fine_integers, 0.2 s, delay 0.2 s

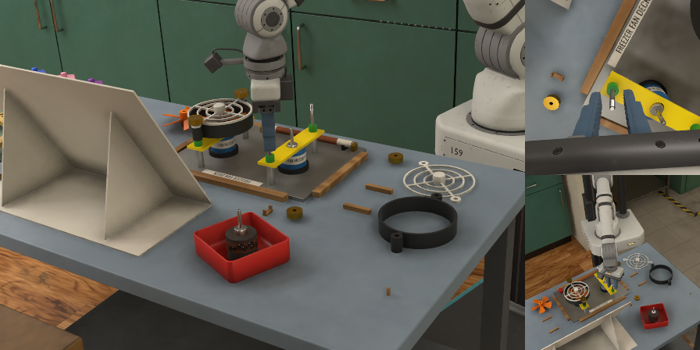R 589 -134 94, 1 0 -100, -68 -73 0, 25. Base. Camera 1481 894 699, -58 -68 -44, -74 67 -7
58891,-13434,9422,-29227,11511,-128,2542,0,0,0

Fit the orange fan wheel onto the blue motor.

58284,-16147,14299,-28272,13711,-147,3642,17,0,0
